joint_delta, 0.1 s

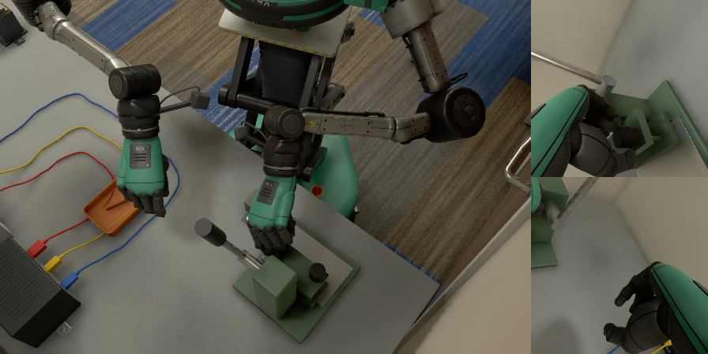R joints 92 39 -82 108 -125 68 -127, 548 -36 156, 6 2 -100, 93 35 7, 14, tips 15 27 124, 15 67 125, 6 44 74, -9 40 66, -21 39 59. L joints 51 43 -49 121 15 -91 29, 533 183 108, 20 42 -88, -96 26 -9, 20, tips 15 -22 124, 15 -71 125, 6 -44 74, -10 -40 65, -22 -39 60. Torso joints 224. Base. Camera 853 309 958, -45 -20 -87, -35 94 -4

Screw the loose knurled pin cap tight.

R500500500500500500500499t500500500i500500500m500500500r500500500l500500500 L500500500500500500499496t500495500i500505500m500500500r500500500l501500499 B500500500
